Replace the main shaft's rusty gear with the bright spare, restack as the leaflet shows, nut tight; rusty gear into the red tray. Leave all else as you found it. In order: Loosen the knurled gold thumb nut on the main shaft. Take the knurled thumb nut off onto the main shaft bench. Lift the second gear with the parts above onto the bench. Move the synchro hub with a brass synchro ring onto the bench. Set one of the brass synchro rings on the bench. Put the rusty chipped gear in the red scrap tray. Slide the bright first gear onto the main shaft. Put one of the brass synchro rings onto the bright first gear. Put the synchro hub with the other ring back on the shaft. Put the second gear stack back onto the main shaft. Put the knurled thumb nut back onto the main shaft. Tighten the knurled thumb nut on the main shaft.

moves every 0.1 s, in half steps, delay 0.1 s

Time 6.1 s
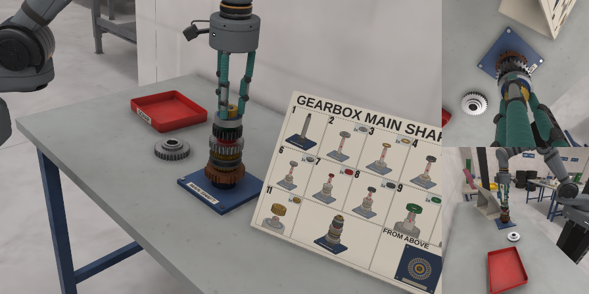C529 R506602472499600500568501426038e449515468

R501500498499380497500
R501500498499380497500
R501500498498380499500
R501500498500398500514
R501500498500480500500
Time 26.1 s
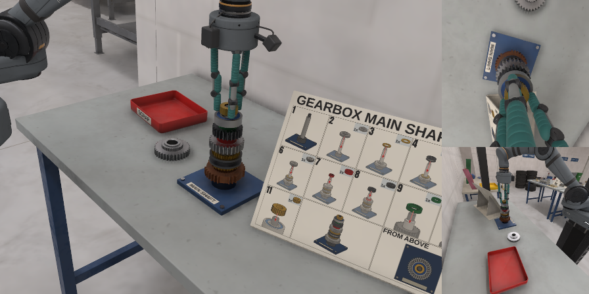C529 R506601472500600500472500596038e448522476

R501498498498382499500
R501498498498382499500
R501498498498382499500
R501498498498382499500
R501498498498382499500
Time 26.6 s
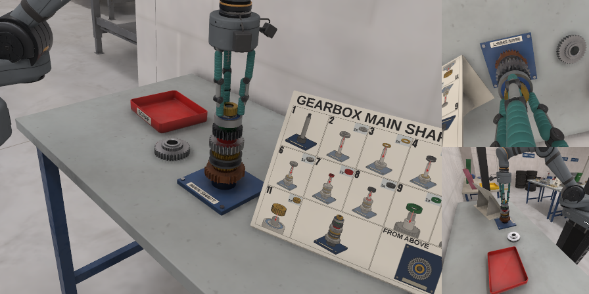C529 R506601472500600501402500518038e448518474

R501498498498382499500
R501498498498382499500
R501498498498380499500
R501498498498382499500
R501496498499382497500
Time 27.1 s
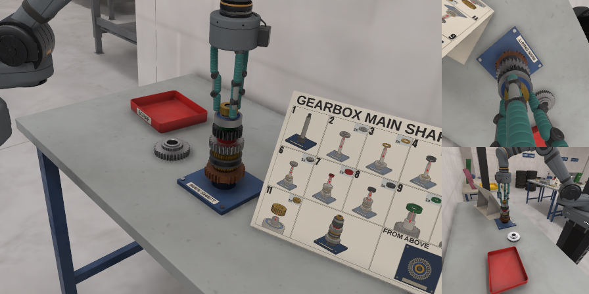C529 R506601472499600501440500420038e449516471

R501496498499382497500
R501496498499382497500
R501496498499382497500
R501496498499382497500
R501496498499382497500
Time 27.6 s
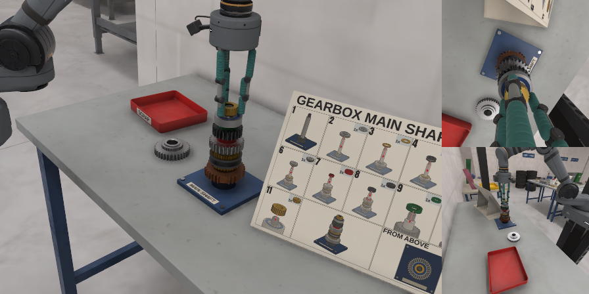C529 R506601472499600500544501410038e449515468

R501496498499382497500
R501496498499382497500
R501496498501382498500
R501496498501382498500
R500496500501382498500
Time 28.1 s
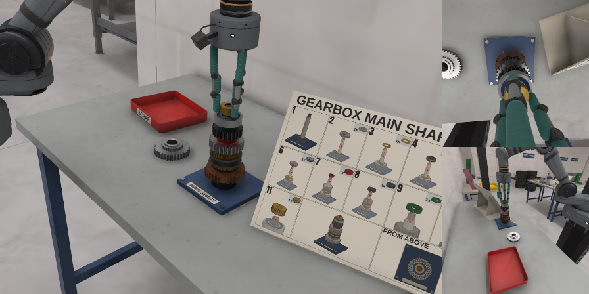C529 R506601472499600500600501500038e449514465

R500498500498382499500
R500498500498390499500
R500498500500432500500
R500500500500476500500
R500500500
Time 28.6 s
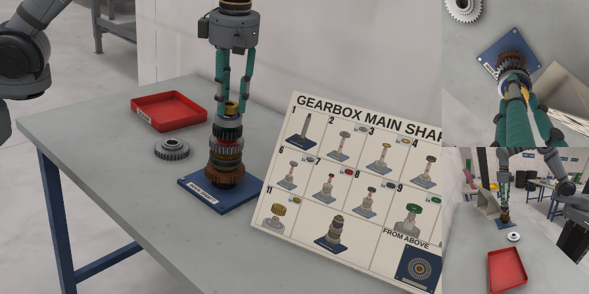C529 R506600472500600500566500575038e449514463

hold
R500496500
R500478500500506500500
R494462499500518500500
R473472494500546500500
R449496492500572500500
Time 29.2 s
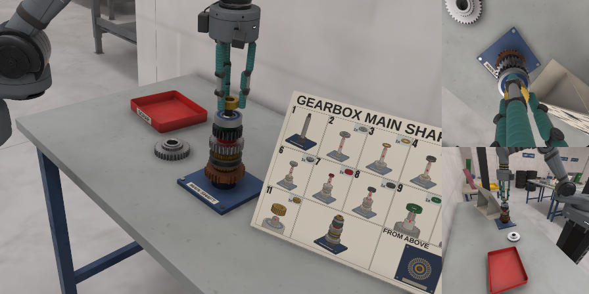C529 R506596472500600500570500571038e448513462

R431526488500584500500e447466508
R422548487501586503500
R421562489501588503500
R426568487499586502500
R431572488501586503500
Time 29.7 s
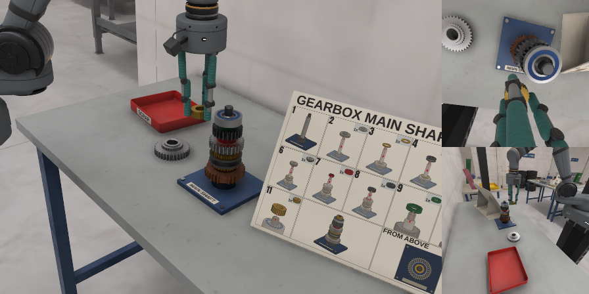C529 R489604469501600500600499505038e435505464

R436576491502586501500
R443580490500586500500
R448584491499588502500
R456588493499588502500
R465590493500584500500
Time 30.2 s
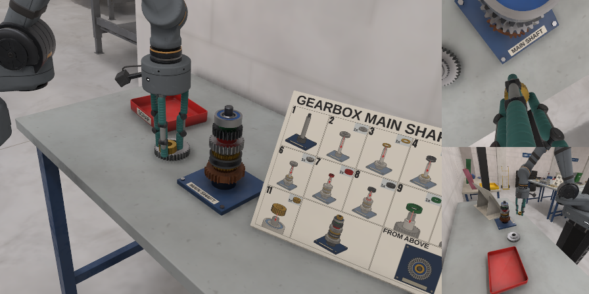C529 R472626467500600500572500430038e435506466

R477590496500574500500
R488584497500560500500
R496564500500534500500
R500540500501512498515
R500518500
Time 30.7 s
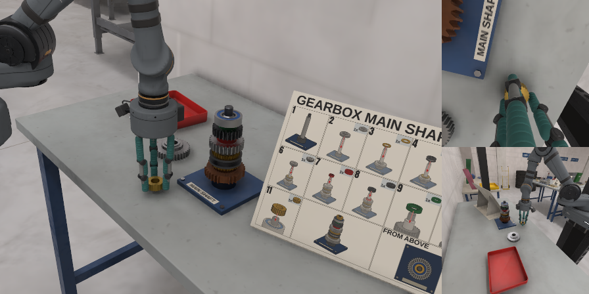C529 R466649466499600500520500402038e450518467

hold
hold
R500504500
hold
hold
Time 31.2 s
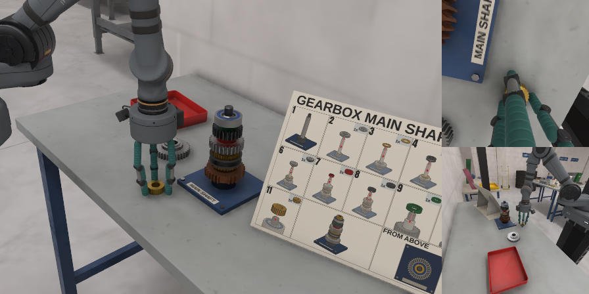C529 R466651466500600500519500402051e452520467

hold
R500476500500500500540
R500444500500500500540
R504412500500500500540
R509396501499498502540
R519390504
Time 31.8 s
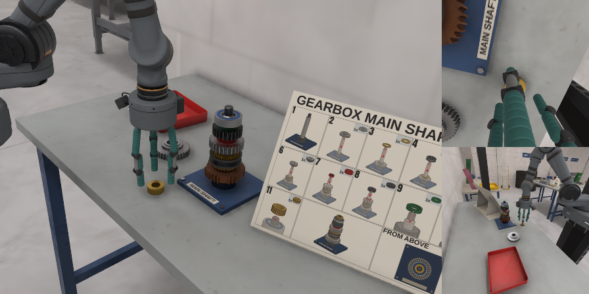C529 R466640466500600500518500402066e443512467

R528392504
R538394506500500500500
R549400507
R561408510
R574416513
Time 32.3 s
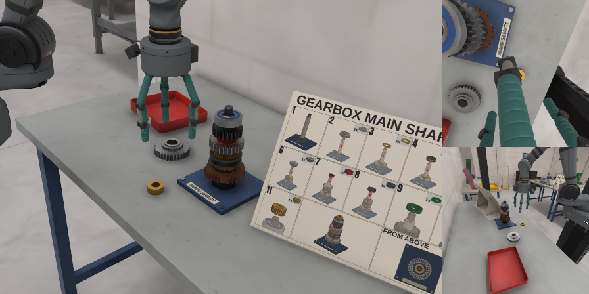C529 R475612467501600500519500402098e427503468

R586430515
R594446517
R598476518
R595510516
R565554512
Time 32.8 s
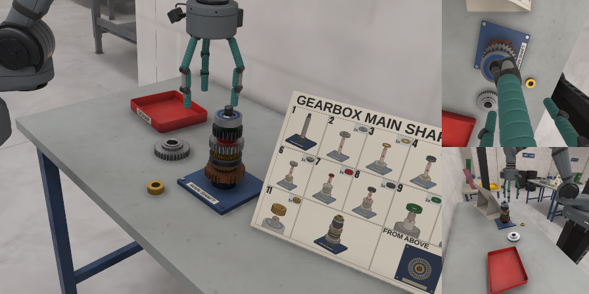C529 R498595471500600500519500402098e440509468

R529590505
R508604502
R502600501501500498490
R502578501
R502552501
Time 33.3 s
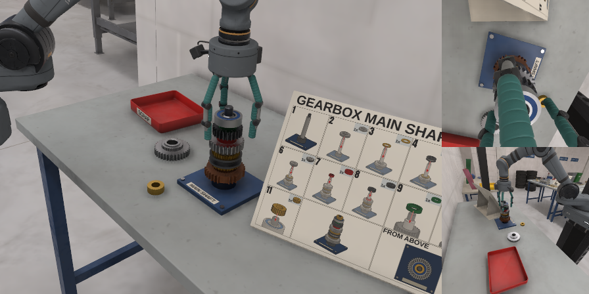C529 R506617472499600500519500402098e453519469

R500524500
hold
hold
R500500500501500498460
R500502500500500500460
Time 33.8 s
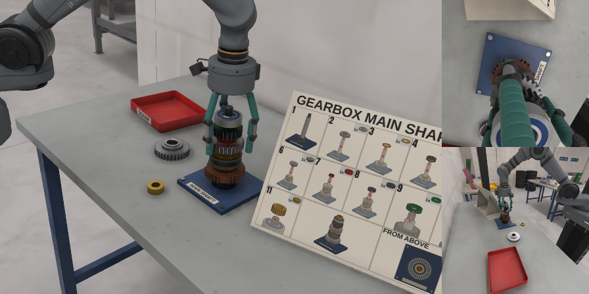C529 R506624472500600500519500402088e455521469

R500500500500500500460
R500500500500500500460
R501500498498500499490
R501500498500500500490
R501500498500500500490
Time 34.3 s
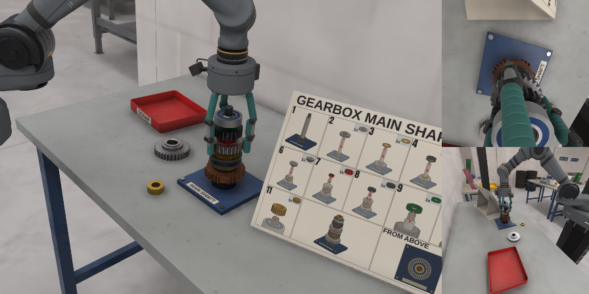C529 R506624472500600500519500402078e455521470

R501500498498500499490
R501500498500500500490
R501500498500500500500
hold
hold
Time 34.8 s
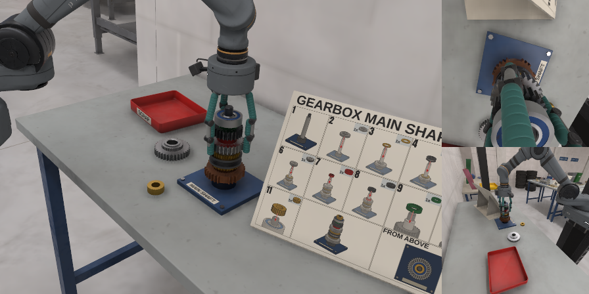C529 R506624472500600500519500402078e455521470

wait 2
R501474498
R501442498
R501404498
R498382499
R501382498
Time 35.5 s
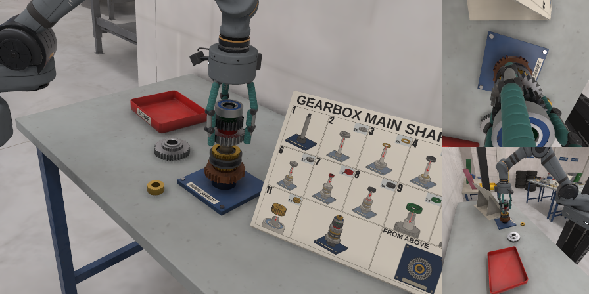C529 R506616472499600500519500402078e452518469

R498396496
R489424487
R476452474
R457476450
R443500430
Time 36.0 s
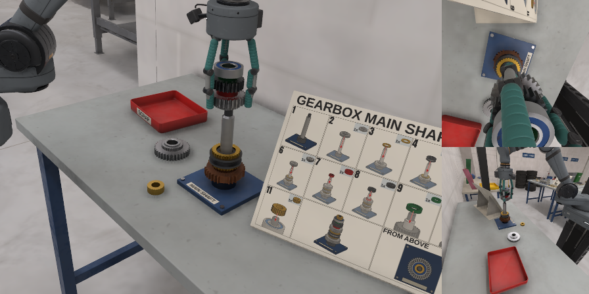C529 R505595470500600500519500402078e445512466

R436528423
R439548430
R446564441
R455572451
R462580457
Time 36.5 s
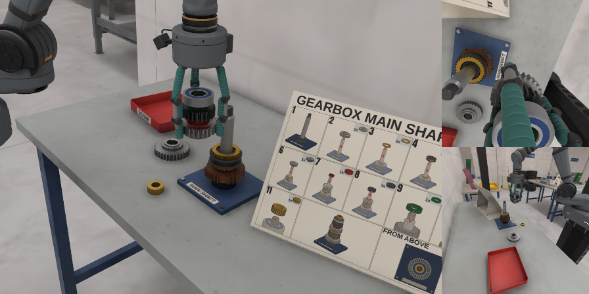C529 R489606451501600501519501402078e436506458

R470586464
R478590474
R485592482
R489592491
R493586496
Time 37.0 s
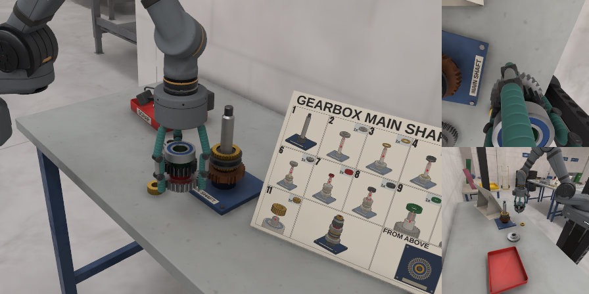C529 R482633442500600500519500402078e446512452

R497562498
R497536501
R499512502
hold
hold
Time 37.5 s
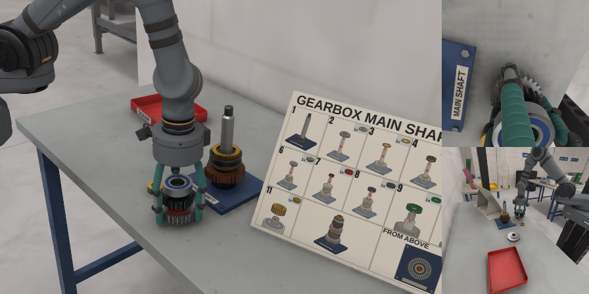C529 R481649442500600500519500402078e456522449

R499504502500500500515
hold
hold
hold
R498500499
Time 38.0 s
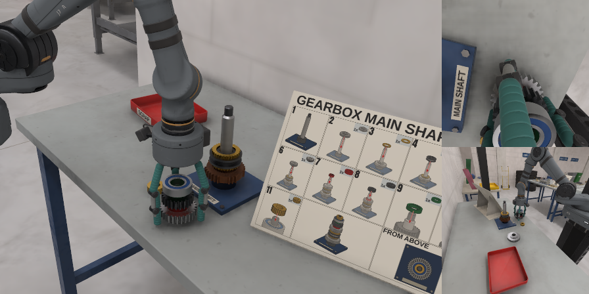C529 R481650442500600500519500402093e456523449

hold
hold
hold
R500474500
R500444500
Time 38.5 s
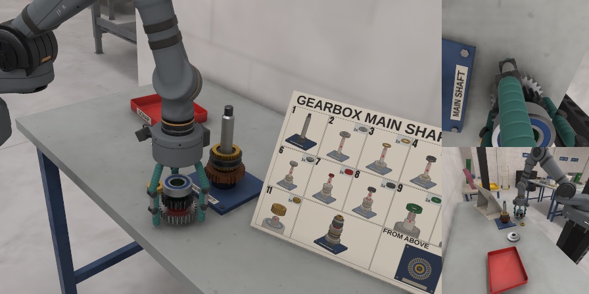C529 R481649442500600500519500402093e456523449

R499418502
R499404502
R503396506
R511398513
R524408530
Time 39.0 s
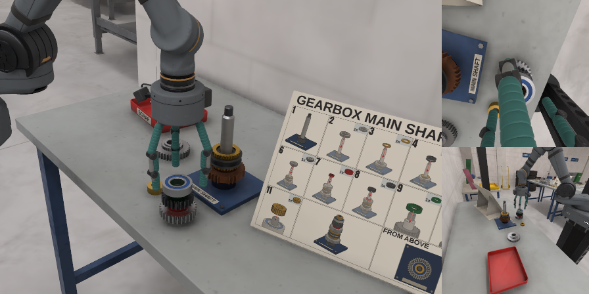C529 R482625443501600500519500402093e442510452

R537418547
R548428560
R554434566
R558442571
R561450575
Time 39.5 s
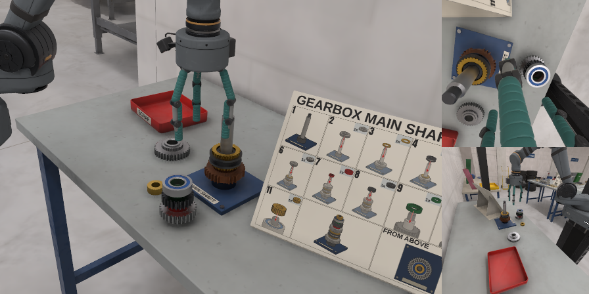C529 R493605456500600500519500402093e438507460

R559468574
R555490569
R537528547
R519564523
R507588504
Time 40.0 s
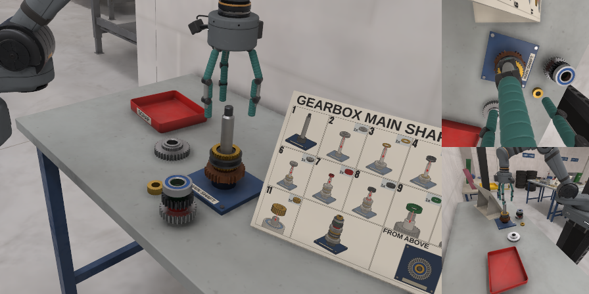C529 R506603472499600500519500402093e448514468

R502600501
R502602501
R502596501501500498491
R500574500
R498548499
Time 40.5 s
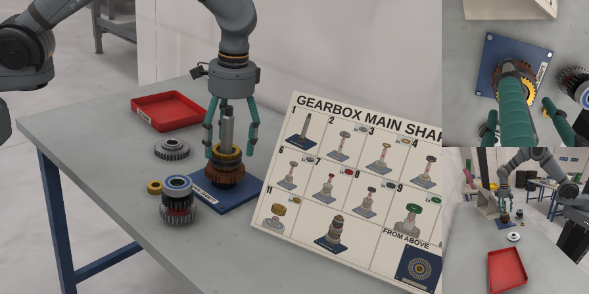C529 R506629472499600500519500402091e456522469

R497524501
hold
hold
R501500498500500500460
R501500498500500500460
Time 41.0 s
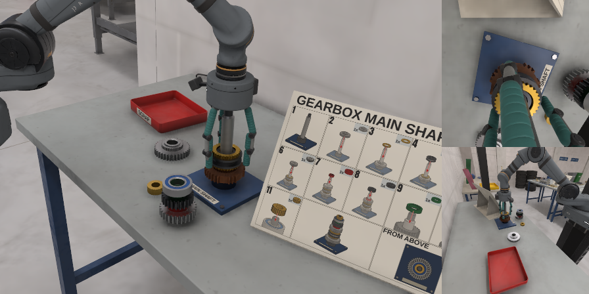C529 R506633472500600500519500402084e458524470

R500500500500500500460
R499500502500500500460
R501500498498500499490
R501500498500500500490
R501500498500500500490
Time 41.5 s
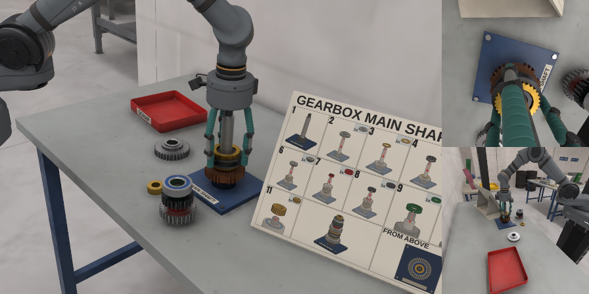C529 R506633472500600500519500402075e458524470

hold
hold
hold
R501472498
R501442498
R501408498
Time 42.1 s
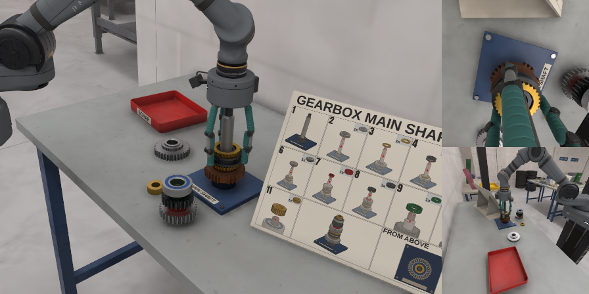C529 R506630472499600500519500402074e458524469

R501384498
R499378497
R499384497
R500398496
R500414488
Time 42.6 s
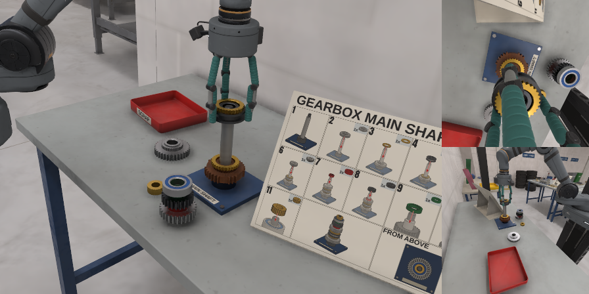C529 R506602472500600500519500402074e449515468

R500448468
R501482443
R502516420
R502540409
R501556406
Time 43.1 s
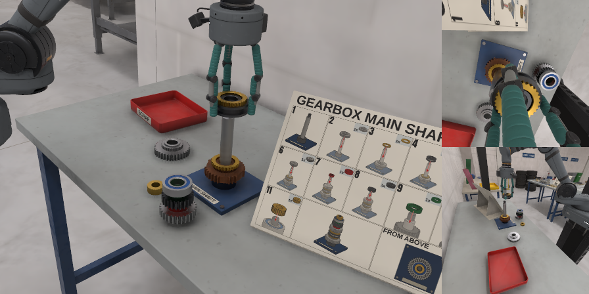C529 R507597458500600500519500402074e448513461

R500562412
R500566419498500499500
R501570422
R501578427
R501582431
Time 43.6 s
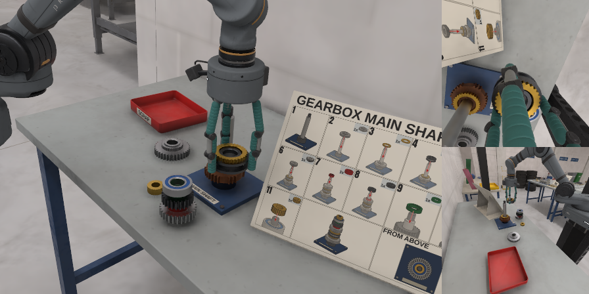C529 R507616435500600500519500402074e453517448

R499588442
R501590450
R501594466
R500590479
R500570493
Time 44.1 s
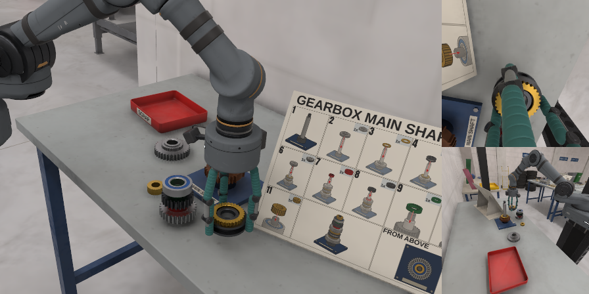C529 R507642422500600500519500402074e462530437

R500548500498500499515
R501522503
hold
R500500500
hold
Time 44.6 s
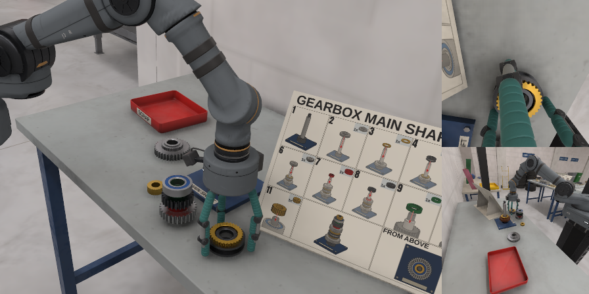C529 R507651422500600499519499402089e465537436

hold
hold
R499474502
R499446502
R500420504
R498404508502500501495
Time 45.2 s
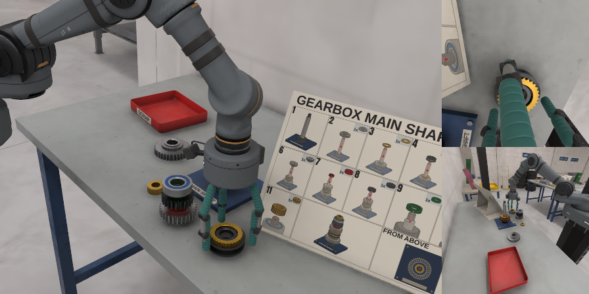C529 R507645422500600499519499402089e463533436

R498398520
R499402534
R500408548
R498414559
R498420568
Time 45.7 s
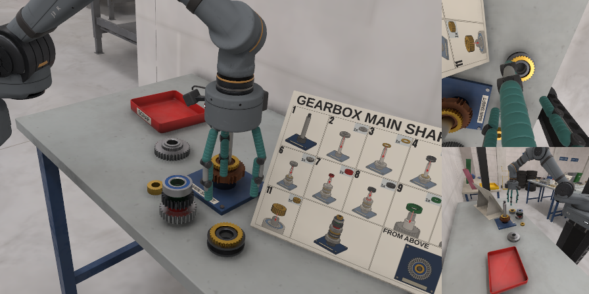C529 R507619428501600500519500402084e455520442

R499426578
R499436585
R498444591
R498454596
R499466601
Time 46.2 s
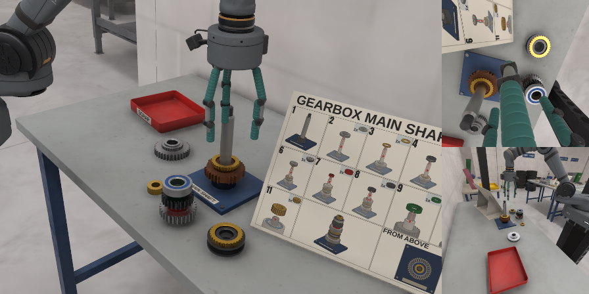C529 R506600449500600500519500402084e448513455

R499492597
R500520588
R499556553
R501584522
R501600503
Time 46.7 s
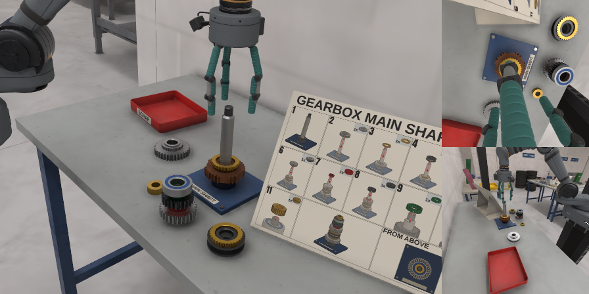C529 R506602472500600499519500402084e449515468

R501604498
R501602498
R501594498501500498490
R499572497
R499546497
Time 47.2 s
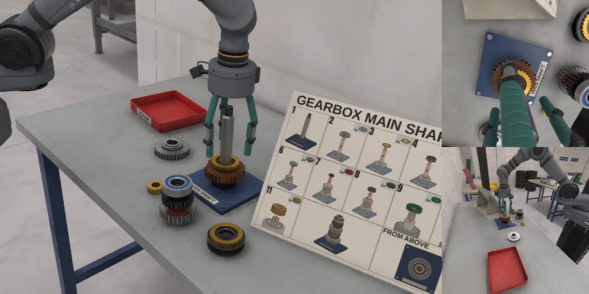C529 R506629472499600500519500402083e457523469

R501520498
hold
R500500500
R500500500500500500460
R500500500500500500460
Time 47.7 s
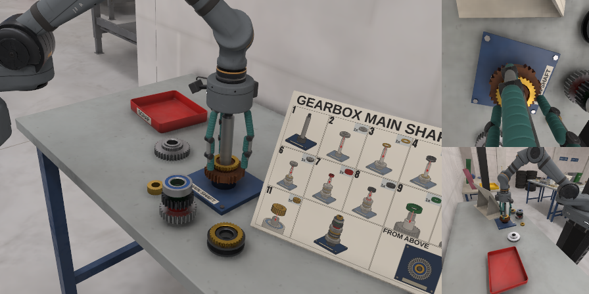C529 R506635472500600500519500402074e459525469

R500500500500498500460
R500500500500500500460
R500500500500500500490
R500500500500500500490
R500500500500500500490
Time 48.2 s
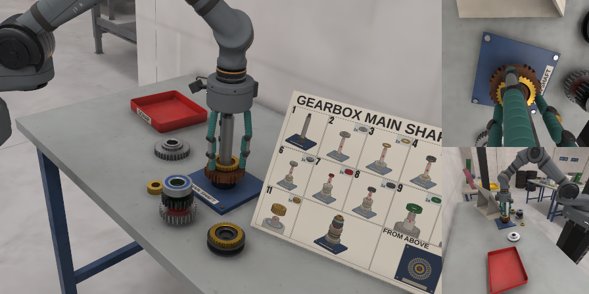C529 R506635472500600500519500402065e459525469

hold
hold
hold
R500474500
R500446500
R498418499
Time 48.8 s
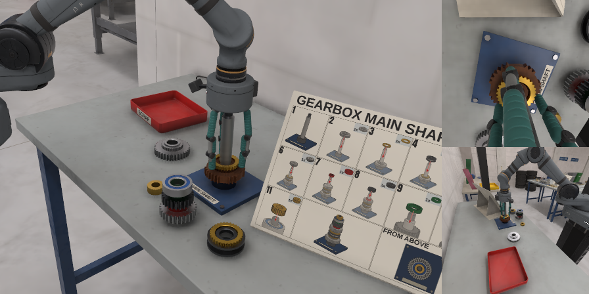C529 R506634472500600500519500402064e458524469

R498400499
R500392500
R500394500
R500400500
R500410507
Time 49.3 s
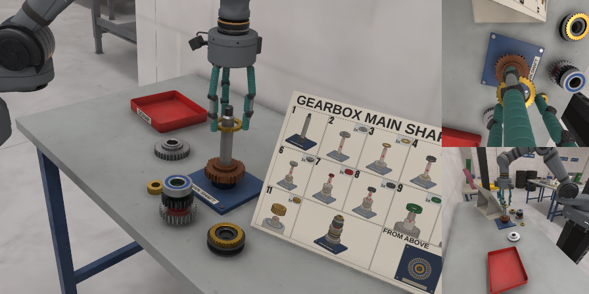C529 R506607472500600500519500402064e450515468

R500448532
R500490560
R501528582
R503550587
R502564584
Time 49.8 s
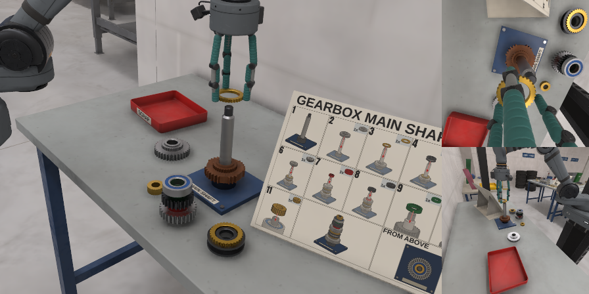C529 R506597483499600500519500402064e449515473

R501568579
R502574577
R504576574
R502580568
R501582565
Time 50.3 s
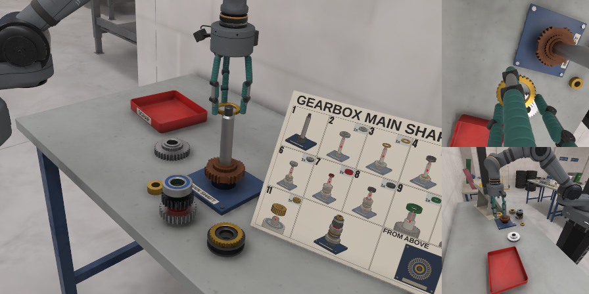C529 R507616504499600499519500402064e454524487

R502586561
R502590552
R503594539
R502590524
R502570513
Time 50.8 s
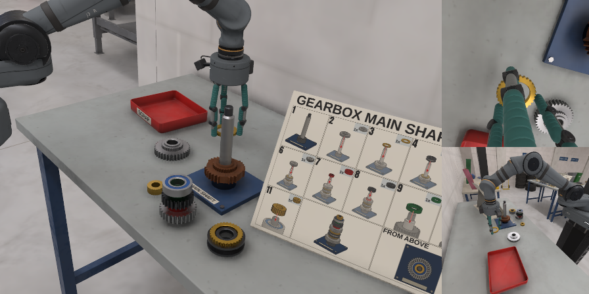C529 R507640519499600499519499402064e459539499

R503546502501500498515
R502522497
hold
hold
hold
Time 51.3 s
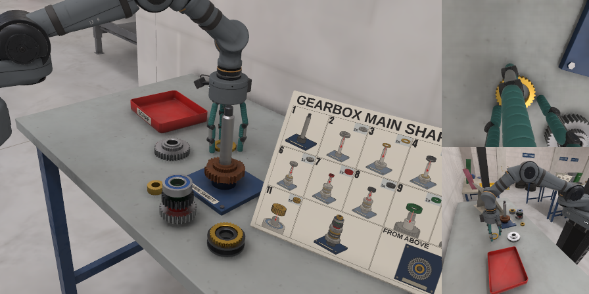C529 R507652520500600500519500402079e461546501

hold
R500474496498500499504
R500446488494500499500
R498424471492500498500
R496416451489500498500
